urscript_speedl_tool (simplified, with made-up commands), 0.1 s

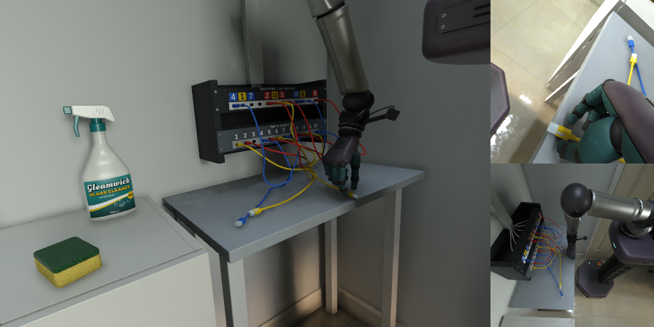R 259 221 658, 17 98 5, -80 17 -57, 12, tips 15 28 125, 15 66 125, 7 43 74, -10 41 66, -21 39 59. Base. Camera 1031, -2 20 98, 100 8 0

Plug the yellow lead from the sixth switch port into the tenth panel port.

speedl(in_tool([-0.001, 0.005, 0.019, 0.00, 0.00, 0.00]), a=5)
rq_move(224)
set_thumb([0.000, 0.000, 0.000])
set_index([0.000, 0.000, 0.000])
set_middle([0.000, 0.000, 0.000])
set_ring([0.000, 0.000, 0.000])
set_little([0.000, 0.000, 0.000])
set_base([0.000, 0.000, 0.00])
